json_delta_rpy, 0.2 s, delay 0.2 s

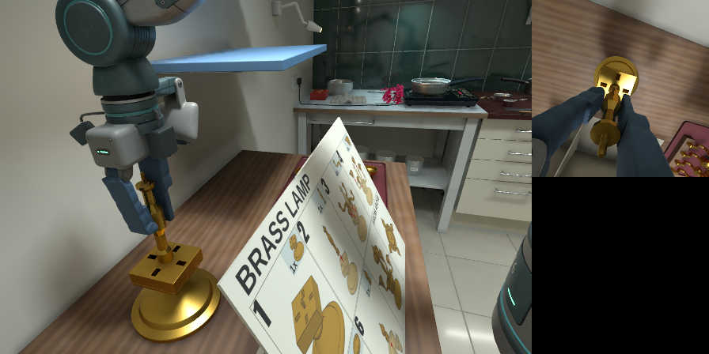R 644 329 177, 0 0 -100, 29 -96 0, 26. Base. Camera 300 524 412, 53 -72 -45, -82 -57 -5

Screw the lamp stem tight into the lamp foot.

{"arm": {"position": {"x": -4.7, "y": 2.1, "z": -0.1}, "rotation": {"roll": 0.0, "pitch": -0.2, "yaw": -23.7}, "grip": 0.00}}
